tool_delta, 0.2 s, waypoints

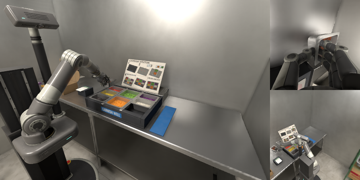R -327 480 1279, 20 75 63, 23 -66 71, 0, tips 0 -9 171, 30 13 177, 0 13 177, -30 13 177. Base. Camera 572, 0 40 92, 100 -1 0

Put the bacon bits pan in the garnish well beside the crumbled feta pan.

R499523470495496504500t500517492i500487495m500486494r500487494 B500500500
